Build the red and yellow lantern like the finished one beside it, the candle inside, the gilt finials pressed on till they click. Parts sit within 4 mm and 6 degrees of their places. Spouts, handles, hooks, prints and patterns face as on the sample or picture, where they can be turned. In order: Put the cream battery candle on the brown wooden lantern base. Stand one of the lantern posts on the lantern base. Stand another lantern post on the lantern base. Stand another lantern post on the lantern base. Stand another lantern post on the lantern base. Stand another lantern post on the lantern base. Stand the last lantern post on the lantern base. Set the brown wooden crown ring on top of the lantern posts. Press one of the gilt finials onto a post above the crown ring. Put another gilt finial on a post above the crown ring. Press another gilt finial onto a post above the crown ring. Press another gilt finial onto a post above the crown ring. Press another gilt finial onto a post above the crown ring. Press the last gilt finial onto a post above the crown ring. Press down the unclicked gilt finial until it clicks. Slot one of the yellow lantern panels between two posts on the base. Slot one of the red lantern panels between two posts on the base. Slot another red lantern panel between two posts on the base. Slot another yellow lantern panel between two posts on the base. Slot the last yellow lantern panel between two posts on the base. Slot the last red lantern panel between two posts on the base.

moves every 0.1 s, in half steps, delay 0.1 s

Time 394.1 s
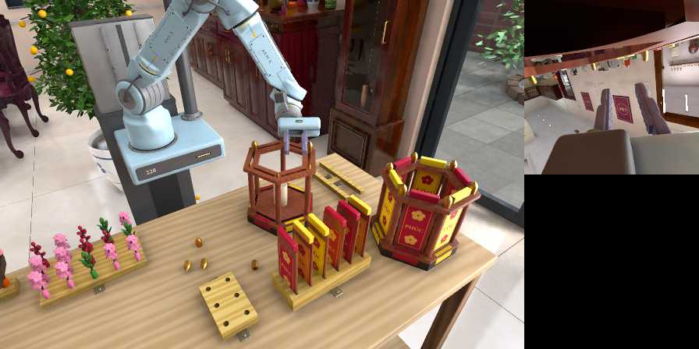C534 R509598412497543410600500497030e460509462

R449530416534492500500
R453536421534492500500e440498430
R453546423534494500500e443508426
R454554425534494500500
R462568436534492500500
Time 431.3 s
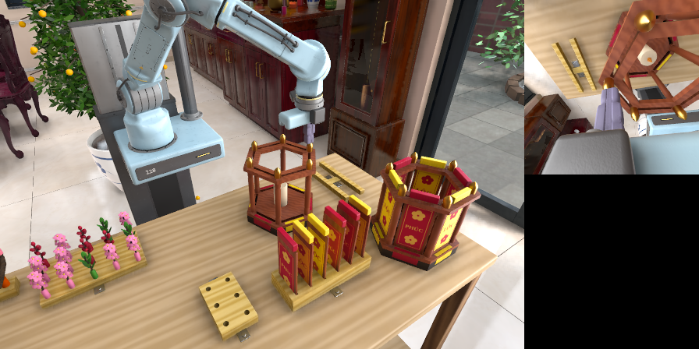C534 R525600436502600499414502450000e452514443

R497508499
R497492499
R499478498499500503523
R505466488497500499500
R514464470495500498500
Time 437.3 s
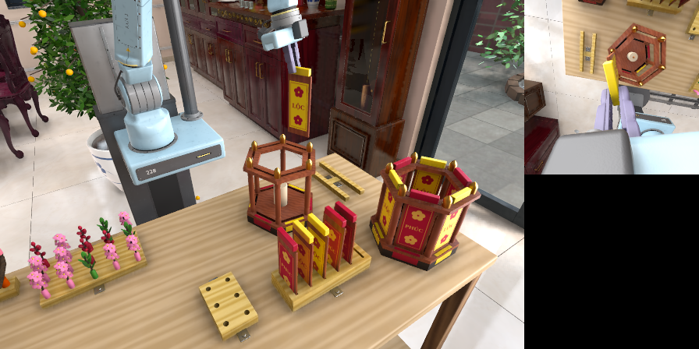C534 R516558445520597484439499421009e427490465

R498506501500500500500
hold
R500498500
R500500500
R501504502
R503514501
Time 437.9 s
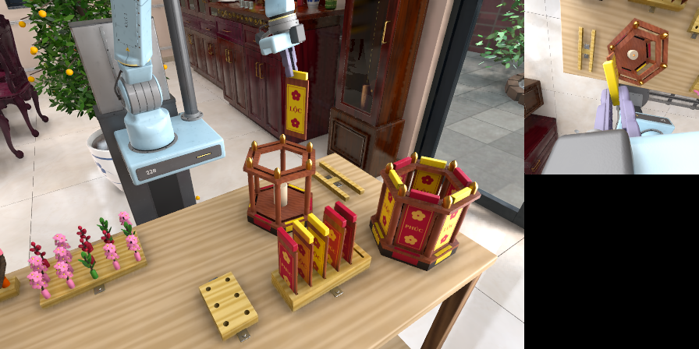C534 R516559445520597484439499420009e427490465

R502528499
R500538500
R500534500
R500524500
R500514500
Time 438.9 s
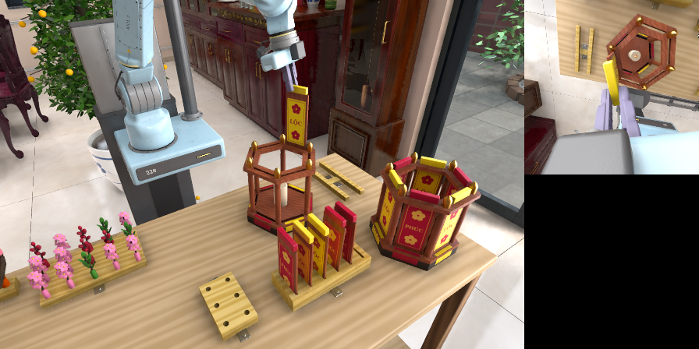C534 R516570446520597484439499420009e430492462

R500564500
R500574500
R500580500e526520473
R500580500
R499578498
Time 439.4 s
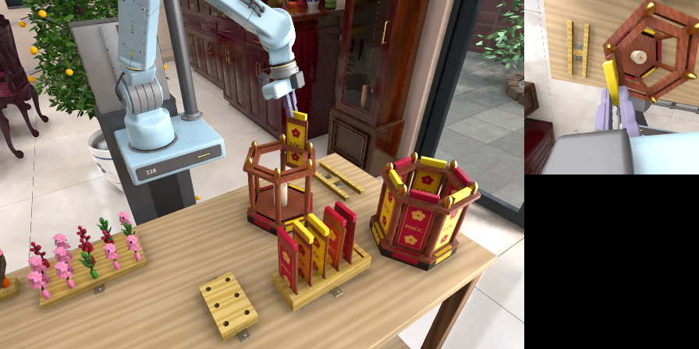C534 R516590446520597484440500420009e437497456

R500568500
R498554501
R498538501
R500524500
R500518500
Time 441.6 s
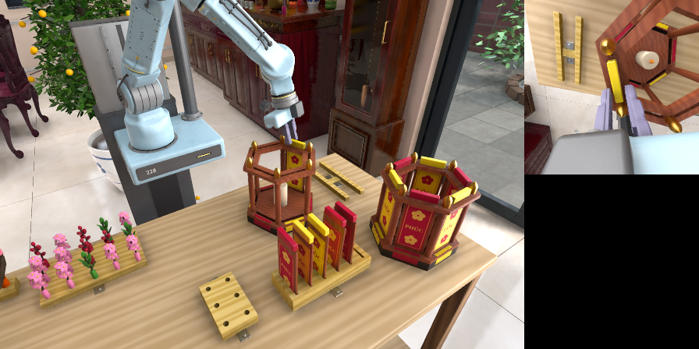C534 R516602446520597484440500420018e442500455

R511464469501508502500
R522470443503512501500
R529476422503514501500e506524460
R535484407501514502500e517534455
R537492403501514502500e525540457
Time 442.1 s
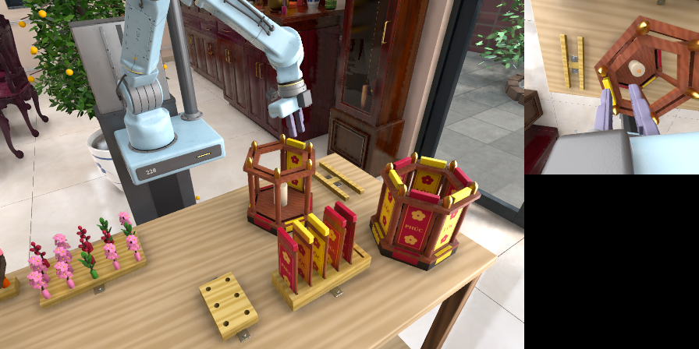C534 R522593432518597484432500426022e443504448

R536498406501516502500e530546459
R536504402501516502500
R537508403500516500500
R536512406500516500500
R536516406500516500500
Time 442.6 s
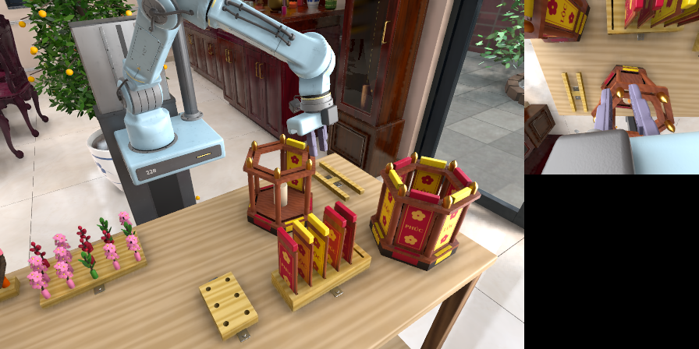C534 R532593406514597482422500437022e453519437

R536522406503516501500
R531526418503514501500
R525530432500512500500
R518528457499510498500
R508526477500508500500
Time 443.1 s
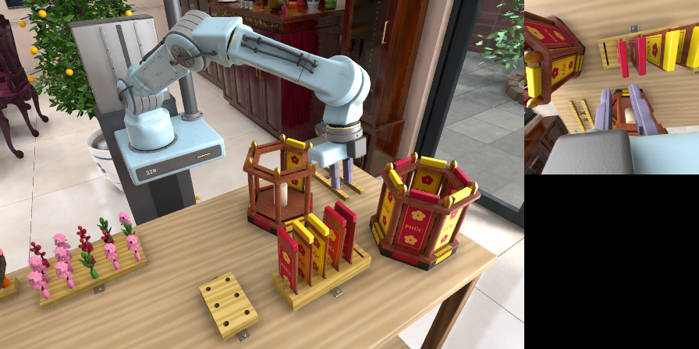C534 R540600384510598482415500448022e464539431

R503514492
R502504499
hold
hold
R494510497501500497500
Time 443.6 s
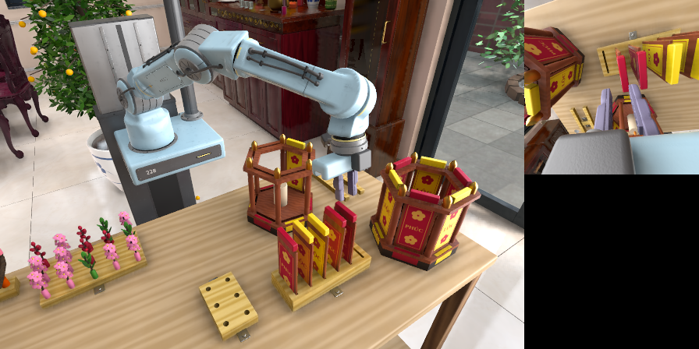C534 R541603382510598482413500450022e465541430

R487522493503500494500
R487526493
R494524497501500497495
R498522501
R497524499
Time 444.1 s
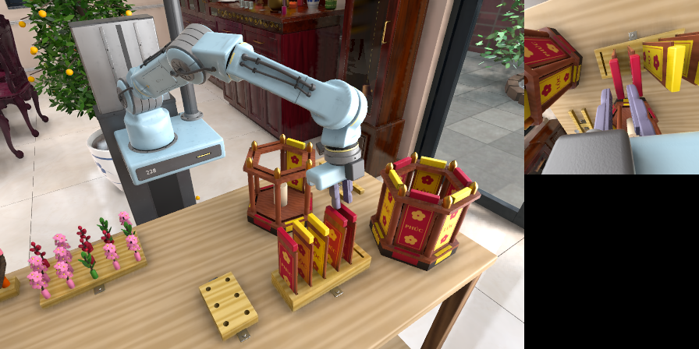C534 R538607381513598483413503450018e462540428

R500528500
R497530499503500501482
R497530499
hold
hold
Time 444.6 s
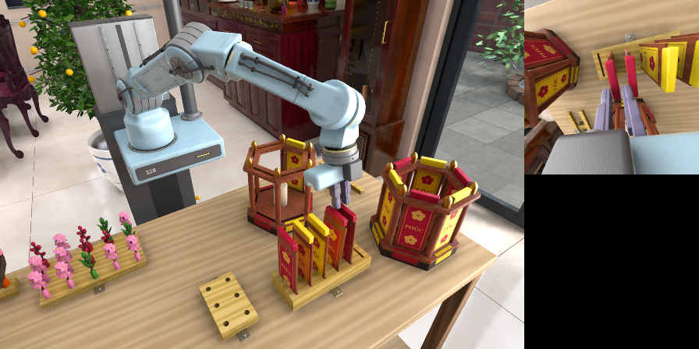C534 R538607381513598482413502450000e462540428

R500528500
R500514500
R500496500
R499472498e494494497
R497448499
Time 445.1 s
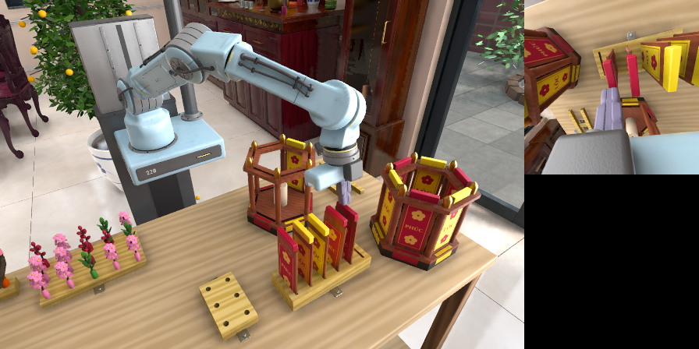C534 R538605380513598484413503450000e461539428

R489444510500496500500
R485450524500492500500
R485468519
hold
hold
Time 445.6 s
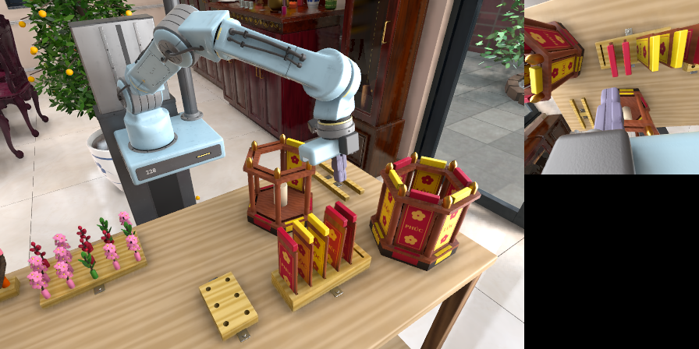C534 R535594384514598484415503447000e457531429

hold
hold
R509518495500502500522
R515536490500504500500
R519542488
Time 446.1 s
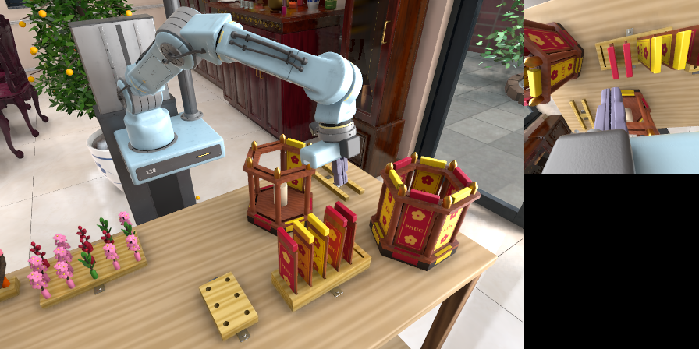C534 R537598383513598484414503449011e459535429

R515534490500502500500
R509520495500502500500
hold
hold
hold
R499516498
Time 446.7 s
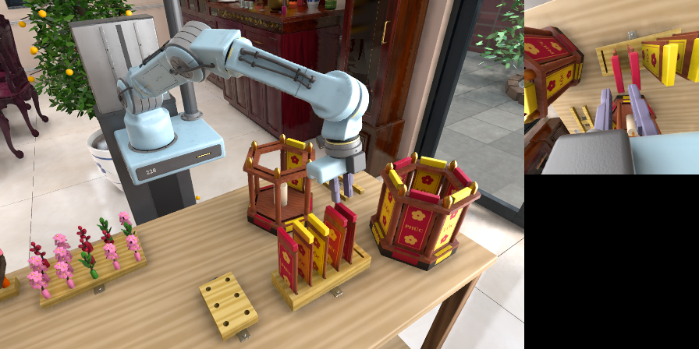C534 R539603381513598484414503450022e462539428

R499530498500502500496
R499532498
R498526501
R497526499
R496528497
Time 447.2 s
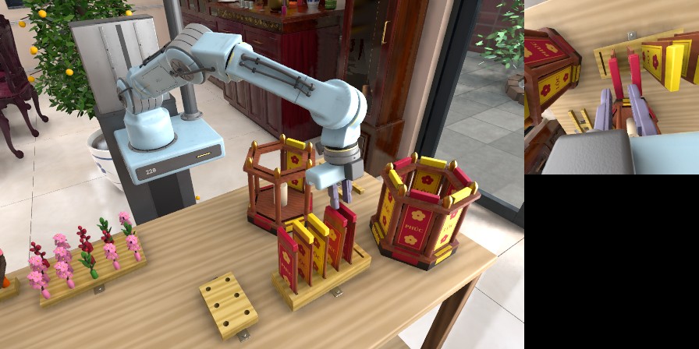C534 R538607381512598482413502450021e462540428

R497528499504500498481
hold
hold
R503526501
hold
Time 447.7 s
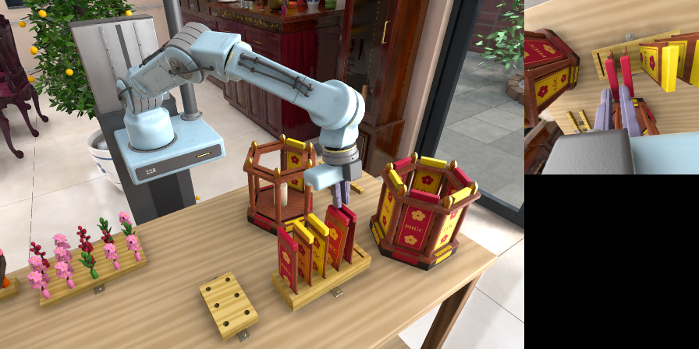C534 R537607380512598482413502450010e461540428

R504524503
R504512503
R500494500
R500470500
R498446501
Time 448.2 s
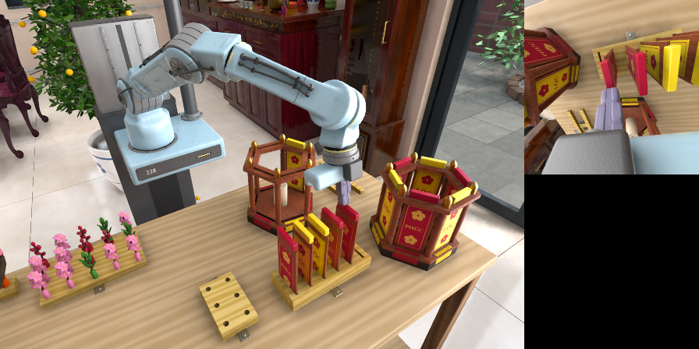C534 R538606381512598484413503450000e461539428

R490434512500496500500
R482432521500490500500
R484454517500492500500
R495484507
hold
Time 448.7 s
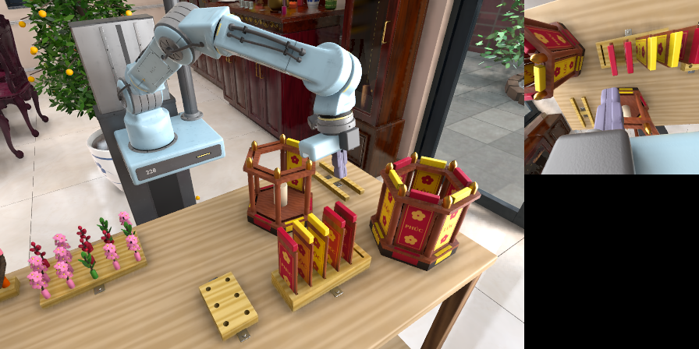C534 R535591384513598484416503446000e457530431

hold
R504518495500502500518
R513538491500504500500
R519548488500506500500
R517550489500506500500
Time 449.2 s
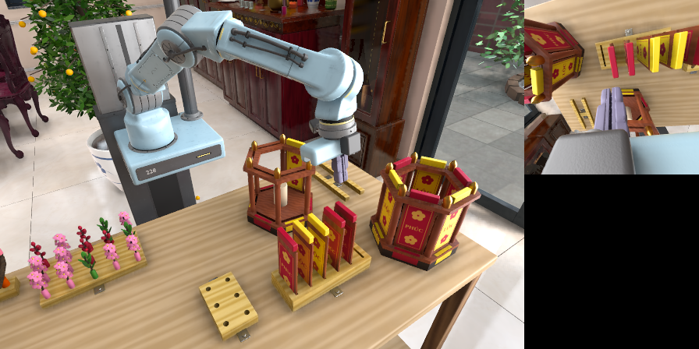C534 R537597383513598484415503448012e460535430

R509546491
R503542496
R500536500
R498532501
R497522499
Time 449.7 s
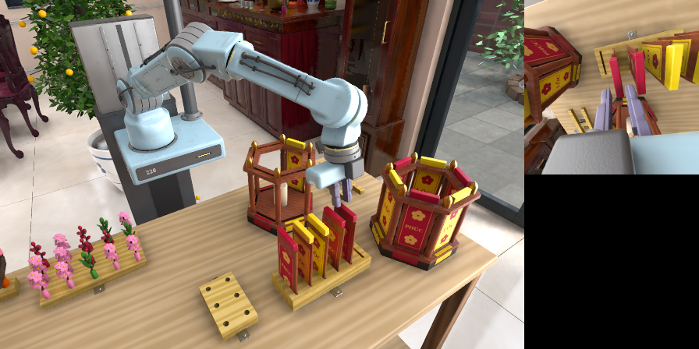C534 R538608381513598484413503450018e462540428

R496510497
hold
hold
R500500500500500500482
hold
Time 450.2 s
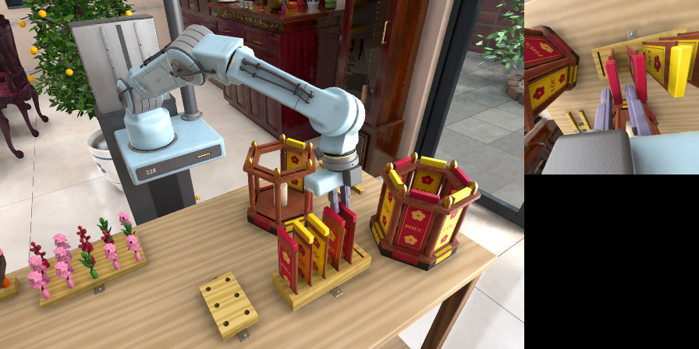C534 R538610381513598484414503450018e462541427

hold
hold
hold
hold
hold
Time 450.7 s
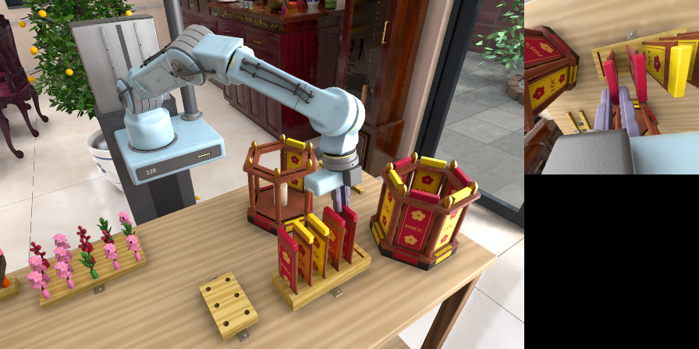C534 R538610381513598484414503450009e462541427

R503500501499500503500
R506498503497500506500
R504492503
R501486502
hold
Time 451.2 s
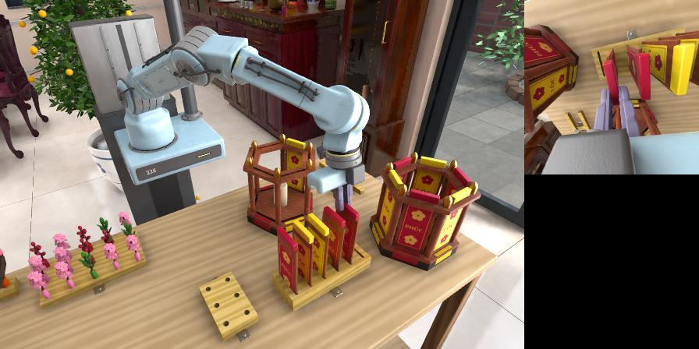C534 R539609381510598482413499450009e464541429

hold
R500500500
hold
R499498498
R499488498
R500474500
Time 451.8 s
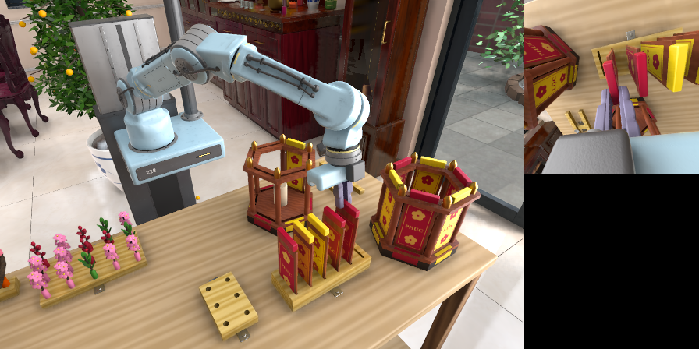C534 R539608381510598482413500450009e464540429

R500460500
R499454503
R490448512500496500500
R480440522500490500500
R464428535500488500500
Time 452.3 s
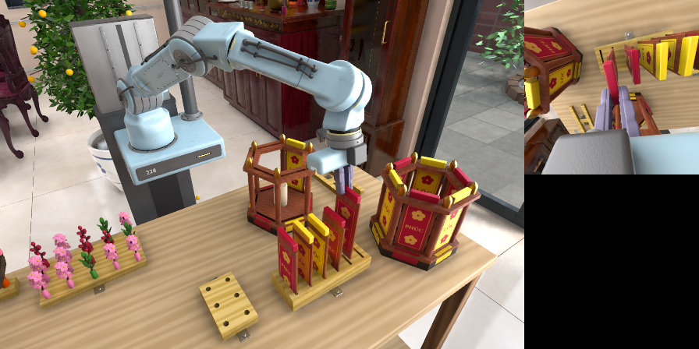C534 R537596383510598482415500448009e460532432

R455422547500486500500e440418518
R451416553500484500500
R452418550500484500500
R451418549501484502500
R447416549501484502500
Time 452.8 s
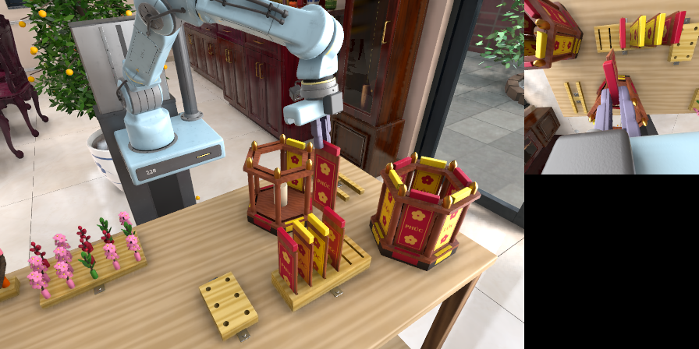C534 R525574396513598483423499437009e444510440

R446422547502484499500
R438428546500484500500
R429442549500484500500
R424464549501486502500
R425492542501488502500
